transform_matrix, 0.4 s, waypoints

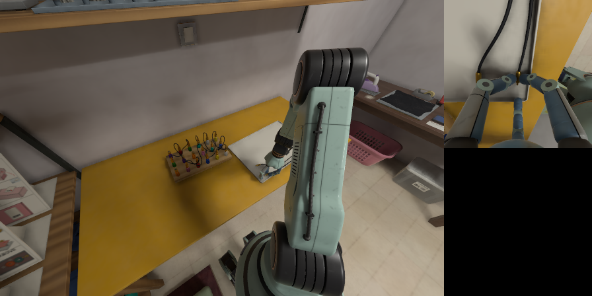R 251 -277 23, -1 11 -99, -87 49 7, 32, tips 0 -12 147, 10 6 147, -42 25 147. Base. Head -34 49. Camera 38 166 713, 55 -37 -75, -56 -83 0
matrix: -0.492 -0.871 -0.014 0.251 -0.866 0.487 0.112 -0.277 -0.091 0.067 -0.994 0.023; gripper: 0.032; thumb: 0.000 -0.012 0.147; index: 0.010 0.006 0.147; middle: -0.042 0.025 0.147
base: 0.000 0.000 0.000
head: -0.594 0.852

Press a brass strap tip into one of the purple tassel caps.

matrix: -0.482 -0.874 0.065 0.263 -0.866 0.486 0.113 -0.279 -0.130 -0.002 -0.992 0.019; middle: -0.042 0.024 0.147
head: -0.577 0.850
